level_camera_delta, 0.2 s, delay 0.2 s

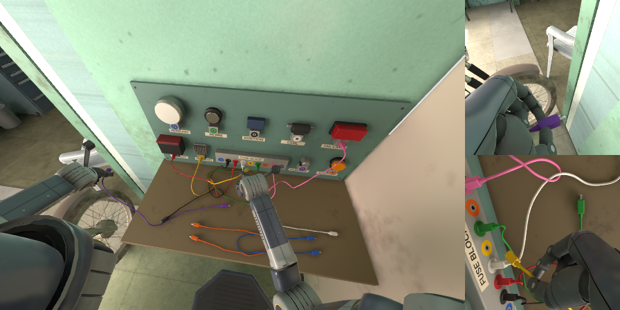R 37 611 406, -39 36 85, 36 91 -22, 0, tips 22 41 123, 22 53 122, 6 43 74, -9 40 66, -21 39 60. L -515 580 389, 16 85 50, 98 -10 -15, 2, tips 19 -33 108, 19 -56 109, 7 -45 63, -10 -44 55, -22 -42 50. Base. Camera 757, 0 76 65, 100 0 0

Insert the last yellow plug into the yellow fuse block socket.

R510499456501486500500t499509497i499488494m500500500r500500500l500500500 L500500500500500500498t502483491i504518487m500500500r500500499l500500500 B500500500
